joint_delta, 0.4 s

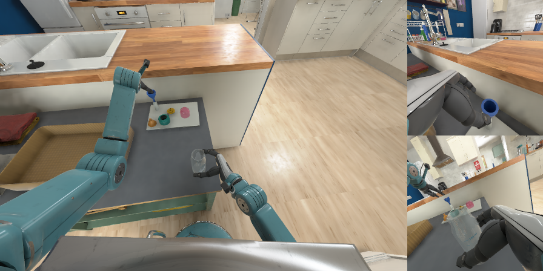R joints -8 10 -30 119 12 -28 61, 395 21 62, 19 88 -42, 98 -22 0, 84, tips 15 -2 124, 21 96 126, 4 96 125. L joints 51 8 -9 80 -15 -77 84, 717 297 169, 56 -23 -80, -38 -92 0, 42, tips 15 -8 125, 15 -86 126, 6 -44 74. Torso joints 238. Base. Camera 170 2 562, 58 1 -81, 2 -100 0

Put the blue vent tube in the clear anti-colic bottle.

R500500500500500500500486t500508500i500494500m500491500 L500500500500500500500499t500500500i500500500m500500500
